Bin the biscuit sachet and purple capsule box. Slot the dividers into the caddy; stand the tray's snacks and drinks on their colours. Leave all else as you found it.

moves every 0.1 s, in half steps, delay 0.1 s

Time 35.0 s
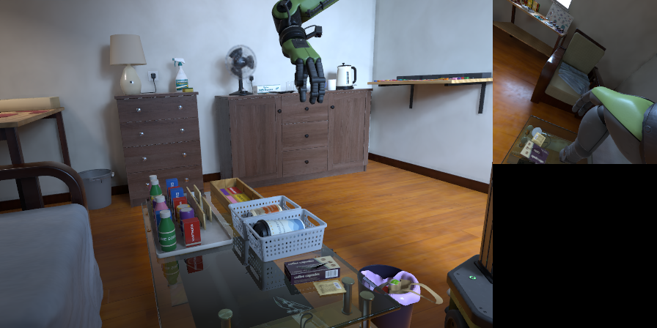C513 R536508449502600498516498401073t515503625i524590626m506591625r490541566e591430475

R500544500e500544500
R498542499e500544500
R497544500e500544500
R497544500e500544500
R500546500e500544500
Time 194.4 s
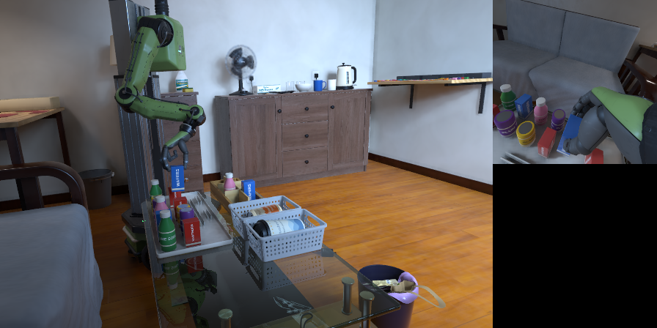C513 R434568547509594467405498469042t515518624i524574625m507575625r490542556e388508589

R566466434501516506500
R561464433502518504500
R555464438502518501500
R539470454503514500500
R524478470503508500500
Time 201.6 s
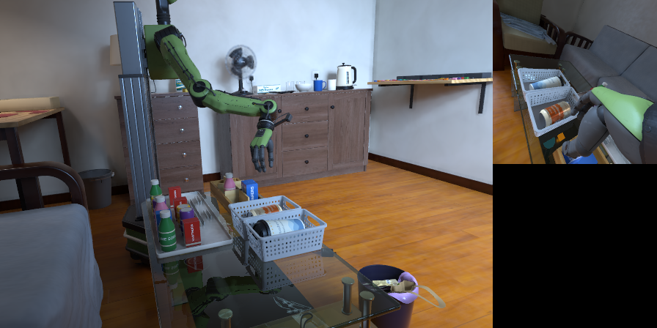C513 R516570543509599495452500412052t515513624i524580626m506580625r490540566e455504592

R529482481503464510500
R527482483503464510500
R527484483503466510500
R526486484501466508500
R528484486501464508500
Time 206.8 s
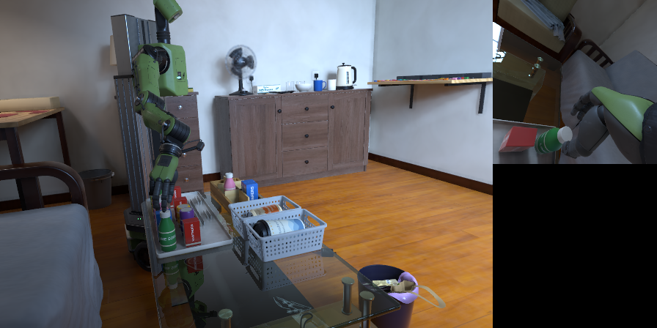C513 R437578478485599501488499401052t515513624i524580626m506580625r490540566e409513564

hold
hold
R498510503501502498500t500501500i499499500m500499500
R494520505502504497500t500506500i499497500m500497500r500500499
R495526504t500503500i500496500r501500500
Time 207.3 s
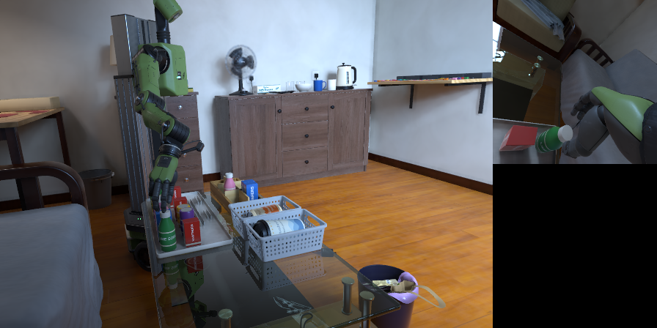C513 R436580479485599502486500401049t515515624i523578626m506579625r490540566e409513564

R496528502501500496500t500503500i500498500r501500500
R499524502499498494500t500507499i500496499m500496499r500500499
R500520500t500501500i500498500m500499500r499500500
Rt500505499i500496499m500497499r499500499
R500504500t500498500i500501500m500500501r500500501
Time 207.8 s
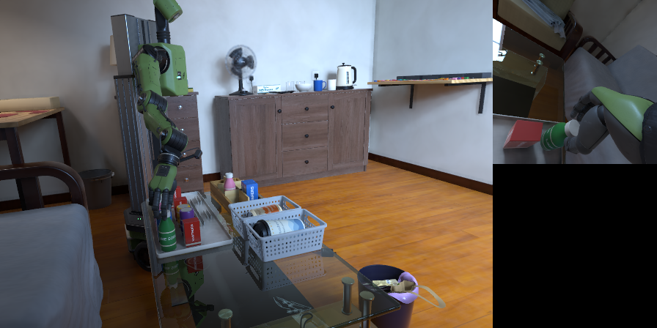C513 R436586479488599502487500401040t515520624i524574625m506576625r490540565e411513564

R500500500
hold
Rt500503501i500496501m500496500
Ri500496500m500494499
Rt500504500i500495500m500494499
Rt500505500i500494500m500495500
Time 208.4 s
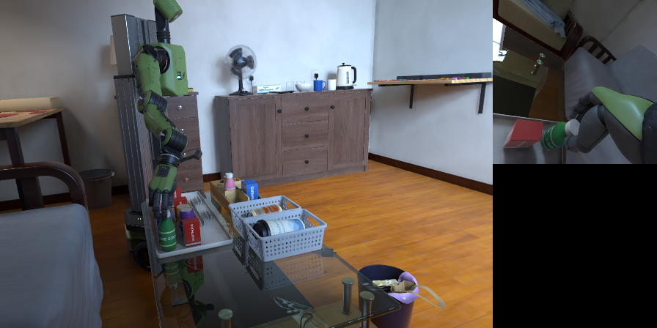C513 R436586479489599502487500401033t515523625i524571625m506570625r490540566e411513565

Rt500505500i500495500m500496500
Ri500494500m500496500
Ri500494500m500495500
Ri500499500m501500500
Rt500507498i500498499m500499499r500500499
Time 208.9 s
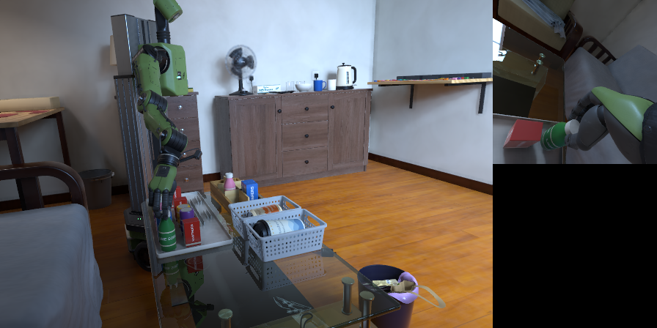C513 R436586479489599502487500401025t515525625i524565626m506565626r490540566e411513565

Rt500512497i499497498m500498498r500500497
R502498501t501513496i499494498m500495498
R503486500t501511497r500500497
R505470496502502504500i499493498m500494498r500500497
R508448496504502505500
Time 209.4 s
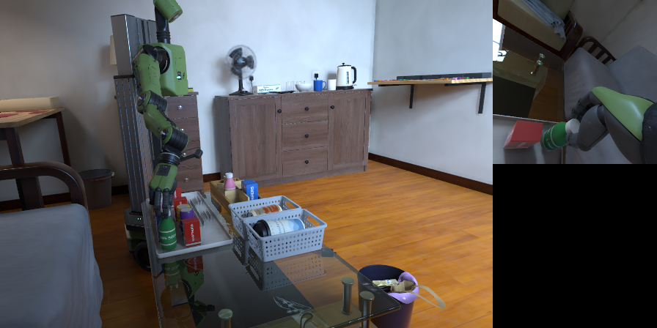C513 R436583479487599503487501401023t515528624i524565625m507566625r490540562e411512564

R516430499504500508500r500500497
R527418510503498510500
R537414524500494510500r500501497
R547422541499488509500
R556436556500482507500
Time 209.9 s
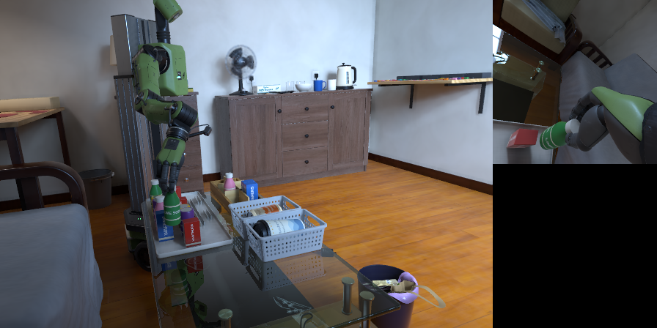C513 R444563483479598503491501400023t515528624i524565625m507566625r490541558e408513564

R563452566502476507500r500501498
R563466573504474505500
R563480580503472502500
R560490584502472501500
R556496586501472498500
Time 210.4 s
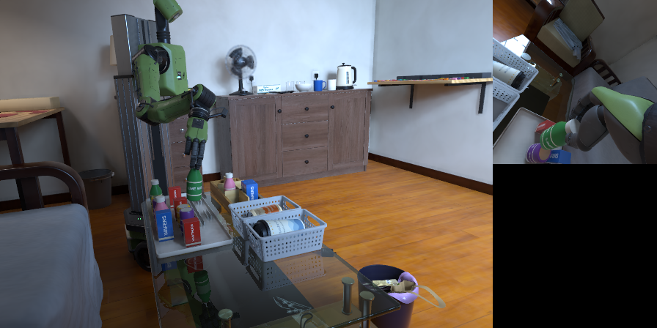C513 R459555501476597499513502401023t515528624i524565625m507566625r490542556e408519568

R554500589502470497500
R549504593502470497500
R546506593502470497500
R543506593504470495500
R541504597504470495500
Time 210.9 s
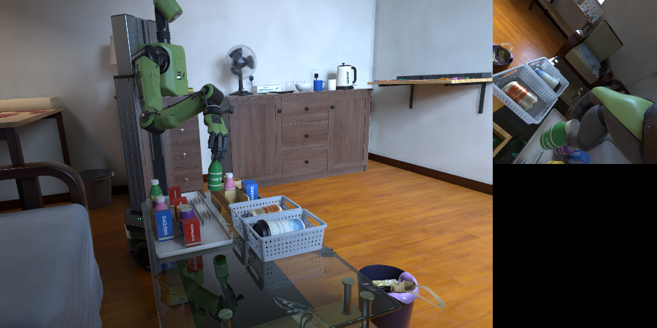C513 R473555525479598493540502409023t515528624i524565625m507566625r490542556e407529577

R535504598505470494500
R533504598503470492500t502511497r500501500
R528504594503470492500
R522504585503474492500
R516502566502480494500
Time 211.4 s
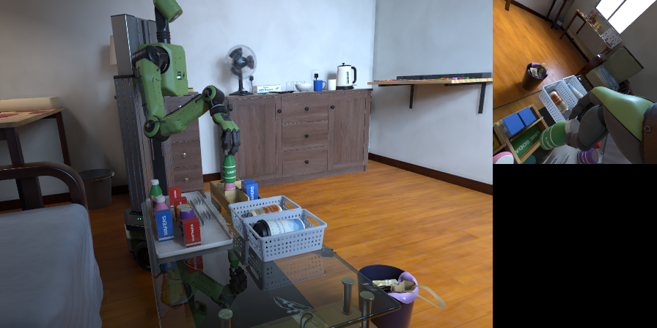C513 R482556553489599491566501425023t516528624i524565625m507566625r490543556e406540592

R511500545502488497500
R508500523502494497500
hold
hold
hold
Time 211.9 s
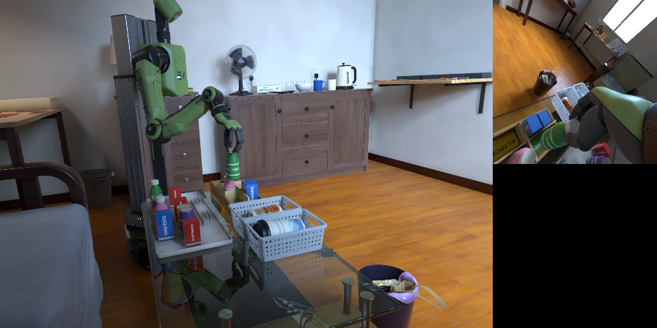C513 R483557559492599491571500429023t517527624i524565625m507566625r490543556e406542596

R500516497
R498534493
R498552493502498501500
R500564497500494500500
R500570500500492500500
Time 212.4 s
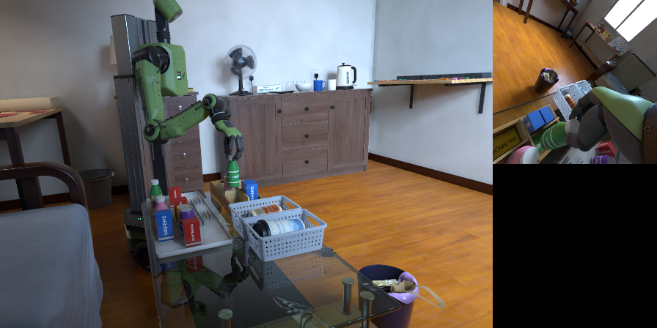C513 R483565558491599492571500430023t517527624i524565625m507566625r490543556e404543597

R500570500500492500500
R500564500501494498500
R500556500501494498500t500511497
R500540500
R500524500
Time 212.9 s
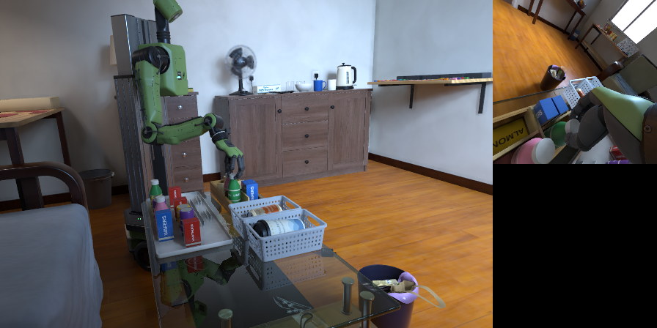C513 R483584558492599492576501435023t516527624i524565625m507566625r490543556e399546602

R500510500
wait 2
R500504500t500508498i499496499m499496499
Rt500503500i500499500m500499500
Rt500499500i500501500m500501500
R498498499t500498500i500502500m501503500
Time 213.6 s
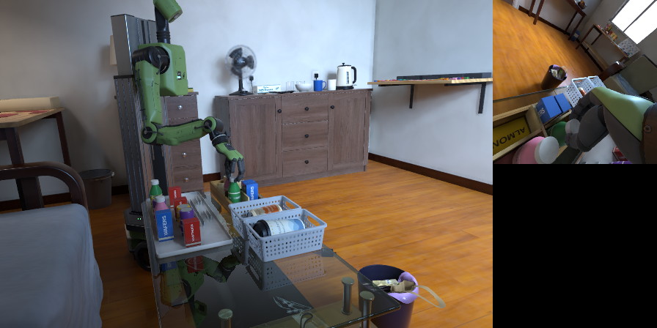C513 R483585558493599492576500435024t516526624i524565625m506566625r490543556e399546602

R496490495500502500500t500497500i500504500m500504500
R495480489500506500500t500496500i500504500m500504500
R489478477502516501500t500489500i500512500m500511500r500498504
R483482463503524500500t499487500i500514500m500513500r500499505
R477492454506530499500r500499505
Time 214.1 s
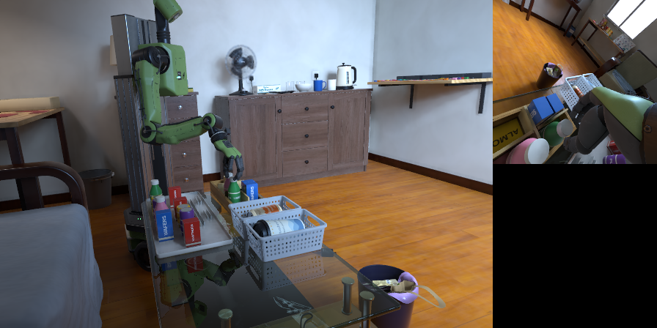C513 R481581553492599494568501427048t516515624i524578625m507578625r490542559e399544598

R475500450506536499500m500505500r500499505
R473502448507536498500r500499505
R472502447504536498500r500499504
R471502449504536498500
R469502450504536498500
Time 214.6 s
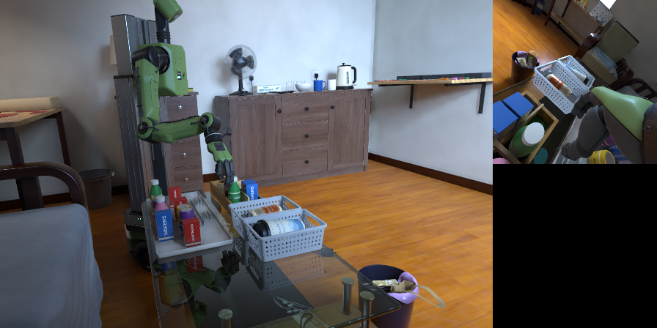C513 R474582540493600502540504408058t515510624i524583625m507583625r490540566e399540590

R470502453504536498500
R470502453502536497500
R467502454501536498500
R467502456501536498500
R469500458501536498500
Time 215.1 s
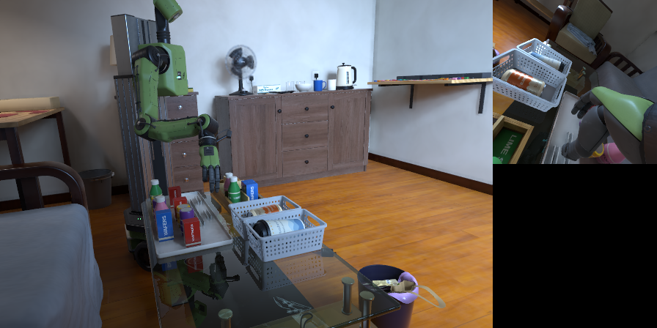C513 R465583527496600506506506400058t515510624i524583625m507583625r490540566e399536584

R468502459501536498500
R466502458500538497500
R465502460500538497500
R465502462500536497500
R466500465498536496500
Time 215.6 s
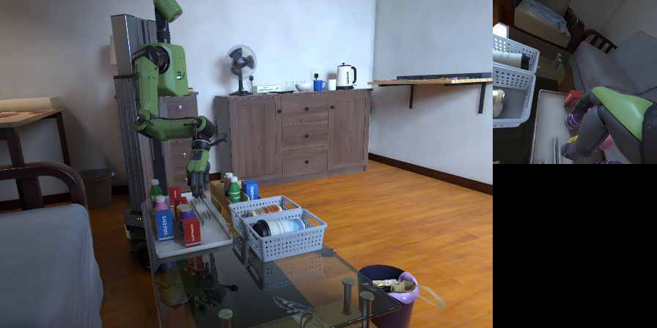C513 R457583516501600507471507404058t515510624i524583625m507583625r490540566e401532579

R465500467497536498500
R465502467498536499500
R465502467498536499500
R464502468497536498500
R464502471497536498500
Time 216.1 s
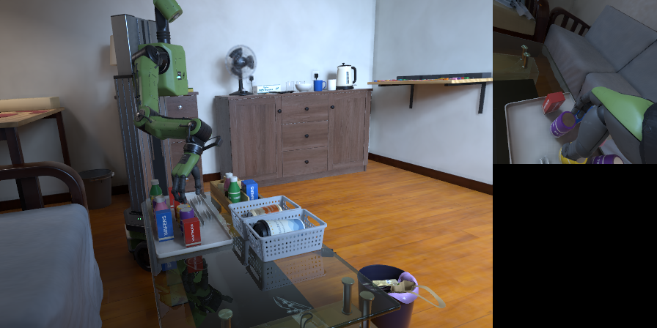C513 R448584507506600504441507420058t515510624i524583625m507583625r490540566e403527575

R463502473497536498500
R463500476494536498500
R462500477494536498500
R462500477496536499500
R463500480496536499500
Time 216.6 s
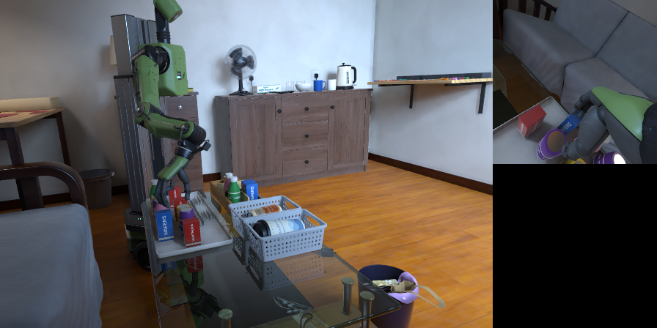C513 R439585501509600498419506442058t515510624i524583625m507583625r490540566e405524572

R464500481494534498500
R467500484494532498500
R475498490496524499500
R484498495497514500500
R491498499
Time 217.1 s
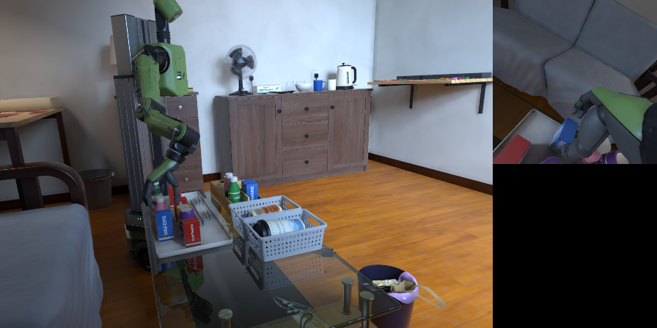C513 R430585496508599491406505466058t515510624i524583625m507583625r490540566e408520569

R498500499500502500500
R500500500
hold
hold
hold
R497510500498500499500
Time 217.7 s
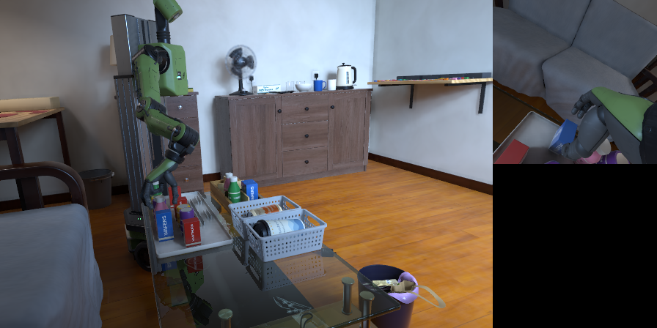C513 R430585496508599491405505468058t515510624i524583625m507583625r490540566e408519568

R496520499497498498500
R497526500498498496500
R500526500498498496500
R500524500498498496500
R500520500
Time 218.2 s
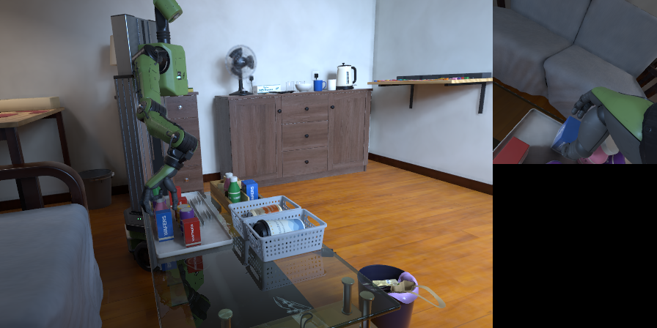C513 R429591496511599489406507466058t515510624i524583625m507583625r490540566e408521570

R500512500
hold
R500498500500500500500
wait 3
Rt500506500i500495500m500495500
R500500500
Ri500495500
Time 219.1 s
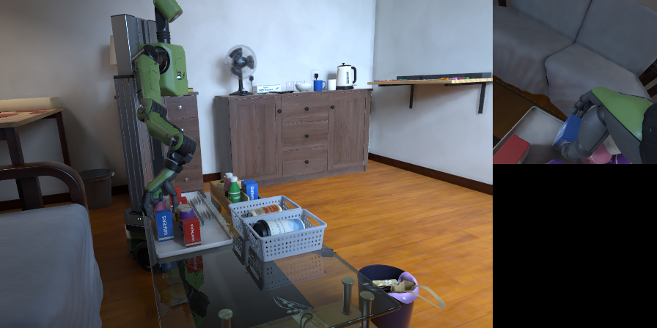C513 R429593496512599489406507466052t515513624i524580625m507580625r490540566e409521570

Rt500504500i500495500m500496500
Rt500504500i500495500m500496500
Rt500499500i500495500m500496500
Rt500502500i500499500m499500500
Rt501507499i499499500m500499500r500500499
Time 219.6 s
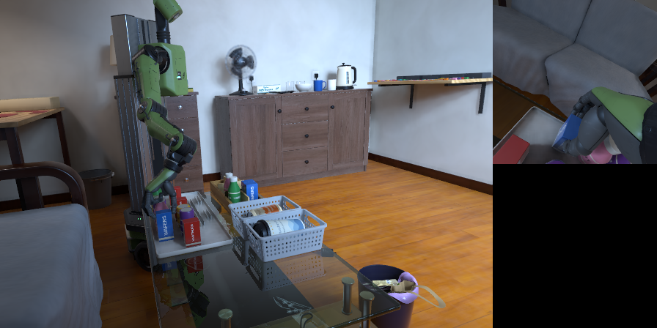C513 R429593496512599489406508466045t515515624i524574625m507575625r490540566e409521570

Rt501513498i499497499m500498499r500500497
Ri499495499m500496499
R500494500t501511499i500493499m500493499r500500497
R501480498502500501500r500500497
R504462495502502504500
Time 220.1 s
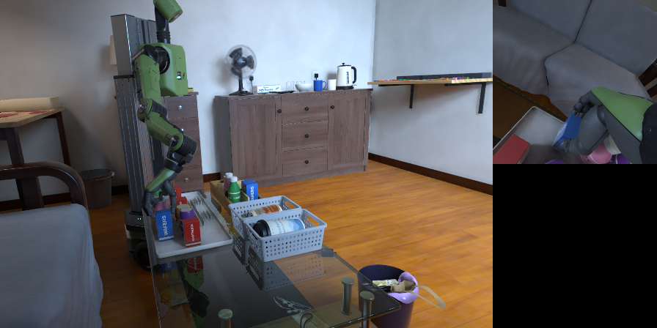C513 R429592496511599489406507466042t515518624i524575625m506575625r490540562e408520569

R508444496504504505500r500500497
R510428500508508506500
R512414507511512505500t500512498m499495498r500501497
R518416513515518503500
R519430521517524500500
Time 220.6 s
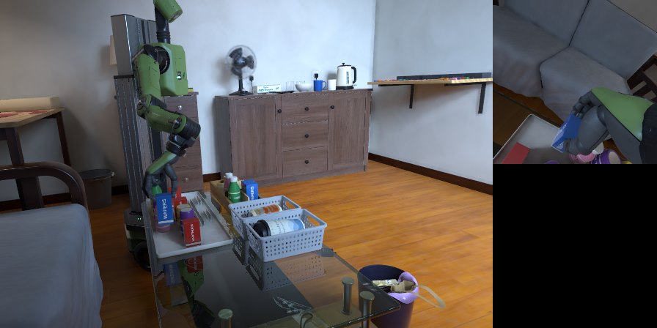C513 R432574496506600495404505474042t515518624i524574625m506574625r490541558e412514565

R518450526517528500500m500495499r500501498
R519468529518528499500
R521482533518526499500
R520490534516524499500
R518494530513520499500
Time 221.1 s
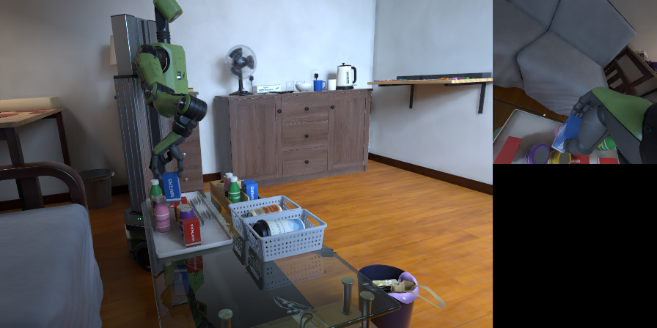C513 R438563504508599510400508499042t515518624i524574625m506575625r490542556e422503563

R512496524510514500500
R507498515507510500500
hold
R500500500500500500500
hold
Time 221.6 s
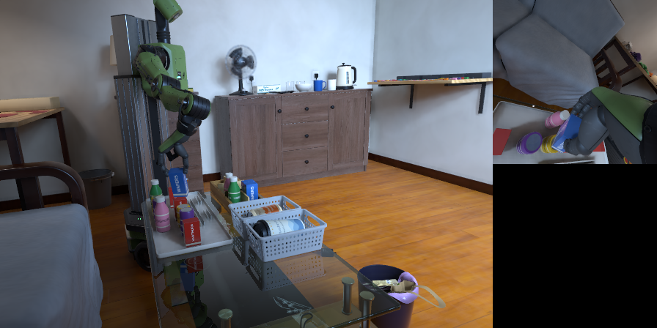C513 R440563509509598516401508510042t515518624i524574625m506575625r490542556e426499562

hold
hold
hold
Rt502511498r500501500 B500500508
B500500523
R503498502 B500500540
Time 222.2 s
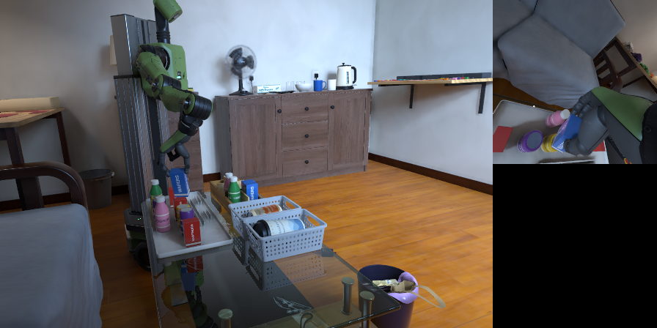C513 R442563509509598516401508508042t515518624i524574625m506575625r490543556e427499563

B500500553
R503500502 B500500563
B500500568
B500500569
B500500565
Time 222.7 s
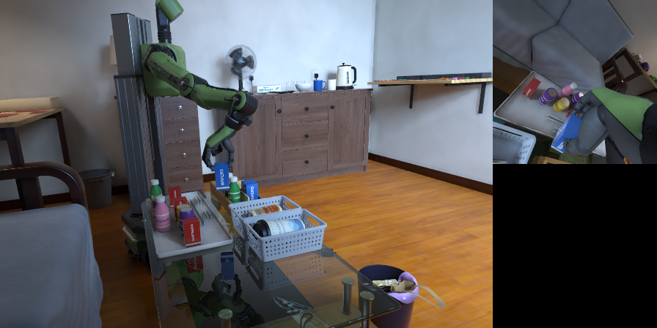C513 R479563525505598517401508486042t516518624i524574625m506575625r490543556e450499573

R500498500 B500500558
B500500547
B500500533
R498500499 B500500517
R497500498
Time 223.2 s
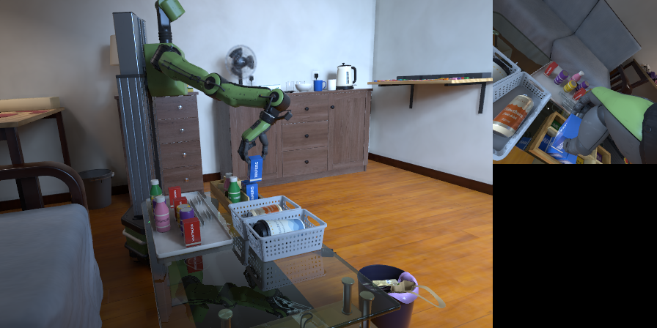C513 R505563544502598518405508468042t516518624i524574625m506575625r490543556e470499587

hold
hold
R500498500
Rt500511498
hold
hold
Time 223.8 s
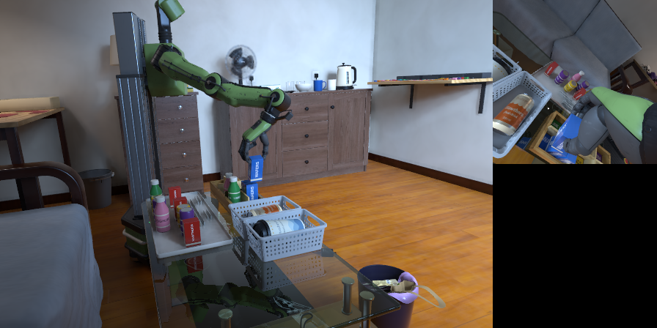C513 R505563543502598518405508468042t515518624i524574625m506575625r490543556e470499587

R497510500494502501500
R495524504489502502500
R496542512482500501500
R497552520477498498500
R495554524476496495500
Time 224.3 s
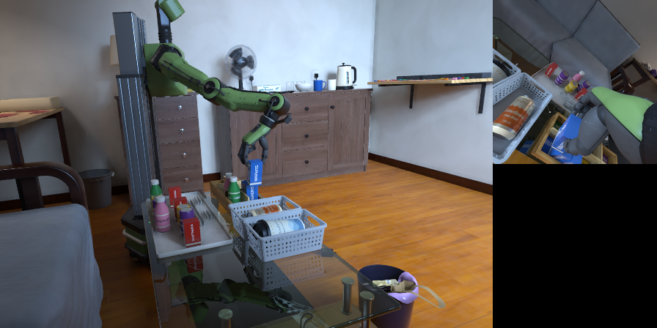C513 R504570545501600508405504468042t515518624i524574625m506575625r490543556e466510590

R493548522476496492500
R493546520481498491500
R492548514487500491500
R494552505
R496554499501500496500
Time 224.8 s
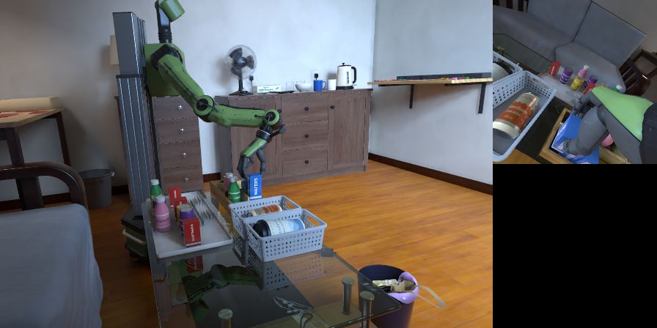C513 R503583549508599490406504466042t515518624i524574625m506575625r490543556e457522593

R498542499501500496500
R499526502
R499512502
hold
hold
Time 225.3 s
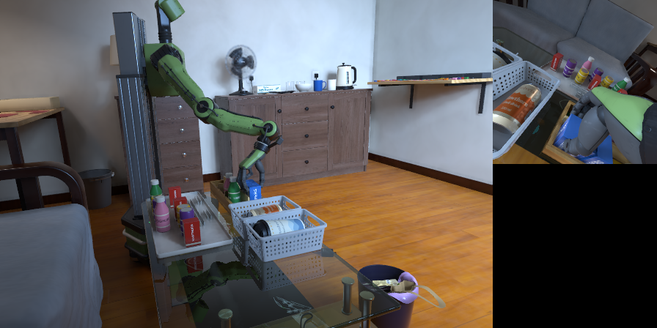C513 R502591549511599490406507466042t515518624i524574625m506575625r490543556e458522595

R501504498t500506500i500497500m500497500
Rt500499500i500499500m500499500
R500502500t500498500i500502500m500502500
R500498500t500498500i500503500m500503500
R502486501500500503500t500497500i500504500m500504500
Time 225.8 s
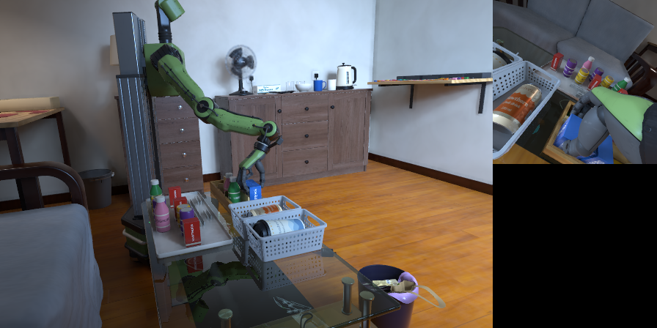C513 R502591549510599491406507466046t515515624i524576625m506577625r490543556e458522595

R500472500500502503500t500495500i500507500m500506500r500499502
R501454498501502506500r500498506
R501440491501500506500r500497507
R500436470504498505500r500498506
R496440445506494505500m500501500r500499504
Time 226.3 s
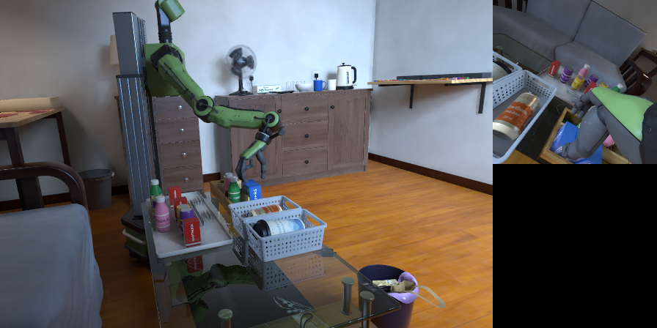C513 R502579546506599492406503466057t515511624i524583625m506582625r490540563e458519591

R493442425506490502500r500500503
R489442417503488500500
R485440415501488498500
R485440415501488496500
R482438415501486496500
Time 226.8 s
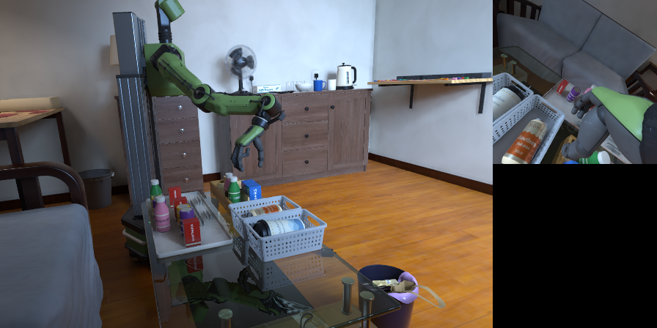C513 R499563524507600496410505456058t515510624i524583625m506583625r490540566e459507580

R479438417501486496500
R478440422499486494500
R477446429499488494500
R482458447498490496500
R488472466498492499500
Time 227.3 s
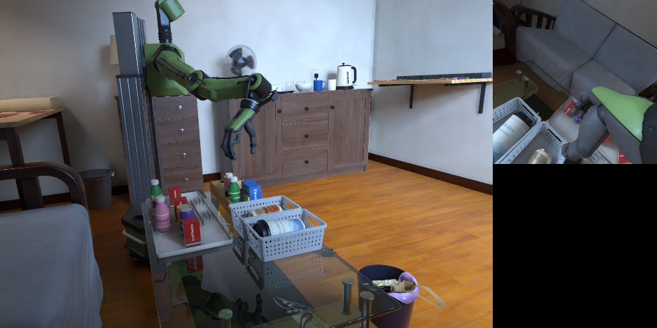C513 R493548504512599498416508446058t515510624i524583625m506583625r490540566e456495572

R495486484
hold
hold
hold
B500500495
B500500481
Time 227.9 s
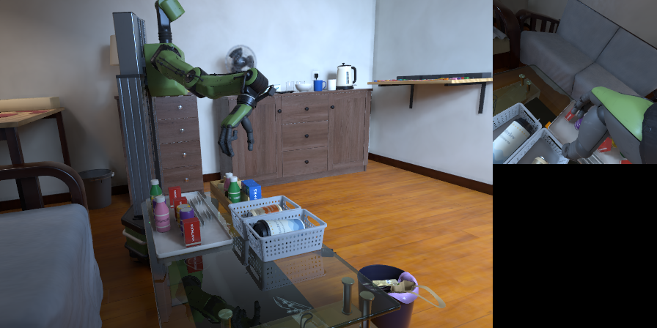C513 R492546502512599497417508444058t515510624i524583625m506583625r490540566e455494571

R498500499 B500500462
B500500448
R497500498 B500500443
B500500448
B500500462
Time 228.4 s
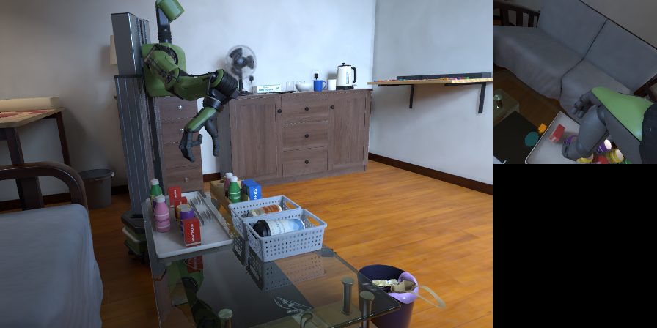C513 R462546488511599495409508459058t515510624i524583625m506583625r490540566e439494563

B500500481
R503498502
R505498504500500500500
hold
R500500500
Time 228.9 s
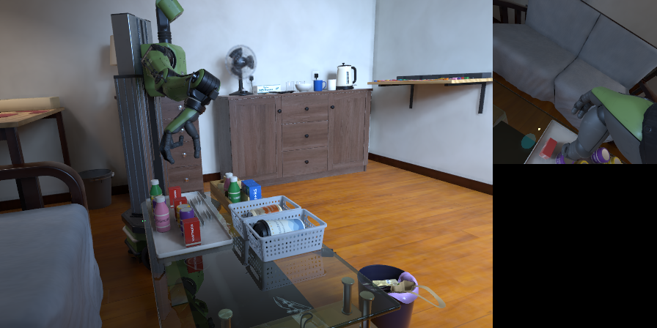C513 R452546485511599495407509464058t515510624i524583625m506583625r490540566e431494560

hold
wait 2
R500504500
R500514500e500514500
R500526500e500530500
R500538500e500540500
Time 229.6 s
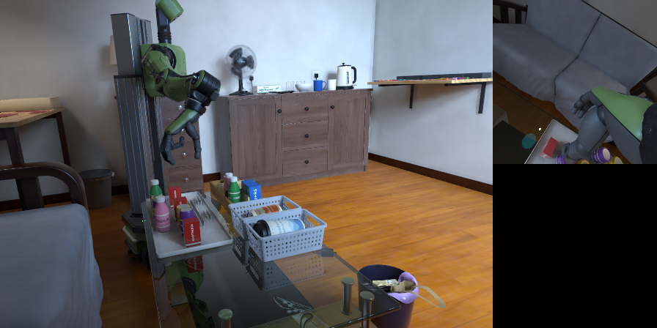C513 R452548485511599495407509463058t515510624i524583625m506583625r490540566e431498560

R500546500e502542501
R500552500e502544501
R500550500e502544501
R502544501e500542500
R502536501e500540500
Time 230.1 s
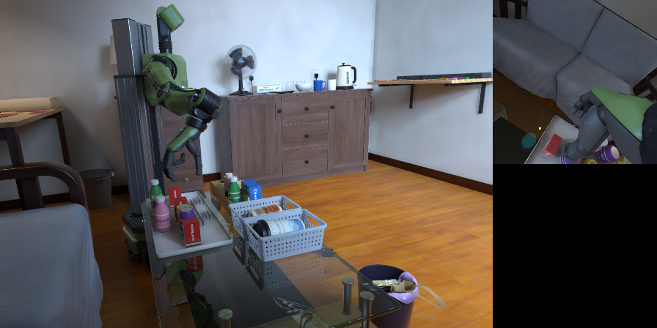C513 R452562485511599495407509464058t515510624i524583625m506583625r490540566e431509560

R500536500e500540500
R498538499e500540500
R500540500e500540500
R500538500e500540500
R500540500e500542500
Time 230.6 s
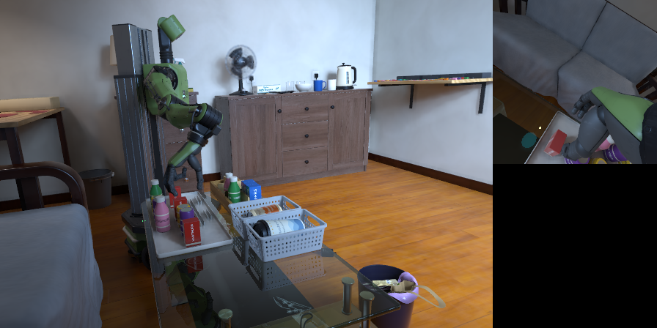C513 R452572485511599495407509464058t515510624i524583625m506583625r490540566e431520560

R500542500e500542500
R500542500e500542500
R502540501e500542500
R502534501e498540499
R500524500e498534499
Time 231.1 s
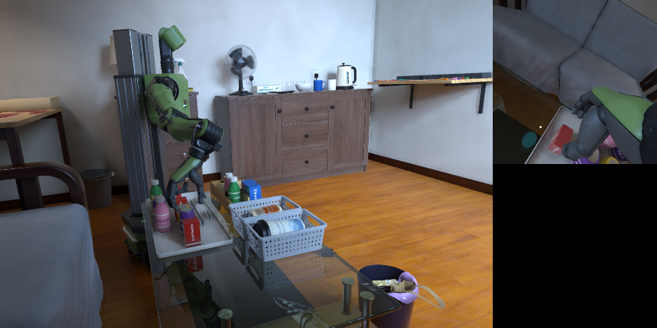C513 R453584485511599495407509463058t515510624i524583625m506583625r490540566e431532560

hold
hold
hold
hold
hold
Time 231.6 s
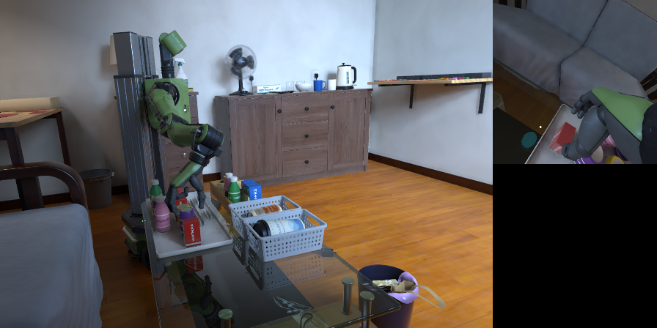C513 R452586485511599495407509464058t515510624i524583625m506583625r490540566e431534560

R500516503
R502530504497500500500
R502538504
R500538500
R500532500498500499500
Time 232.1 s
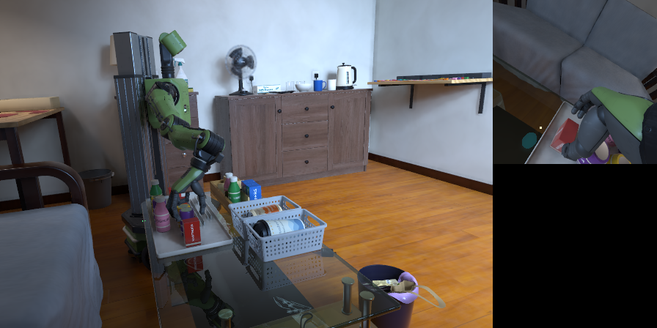C513 R453591485511599494407508463058t515510624i524583625m506583625r490540566e431536561

R500526500
R500516500
hold
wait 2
Rt500506500i499495500m500495500
hold
